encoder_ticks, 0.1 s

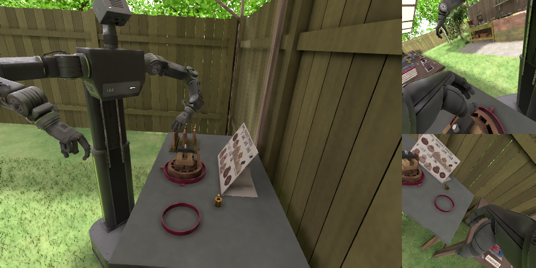R joints 93 90 -105 118 95 -44 -16, 433 -330 369, 0 0 -100, 76 65 1, 50, tips 13 8 105, 20 70 105, 5 71 105, -8 33 55, -17 32 50. L joints -24 77 -10 125 108 -54 -52, 254 234 262, -33 -17 -93, -29 95 -7, 15, tips 13 -25 104, 20 -54 105, 5 -53 105, -8 -34 55, -18 -33 50. Torso joints 923. Base. Camera 1120 -489 715, -62 68 -39, 72 69 5
3111,3068,858,3394,3124,1550,1865,50,13,8,105,20,70,105,5,71,105,-8,33,55,-17,32,50,1780,2925,1938,3468,3279,1429,1456,15,13,-25,104,20,-54,105,5,-53,105,-8,-34,55,-18,-33,50,923,0,0,2048

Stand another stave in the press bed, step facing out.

3112,3068,859,3394,3125,1548,1865,50,12,8,105,20,71,105,5,70,105,-8,33,55,-18,32,49,1803,3030,1847,3453,3338,1425,1197,15,13,-25,104,20,-54,105,5,-53,105,-8,-33,55,-18,-33,50,923,0,0,2048
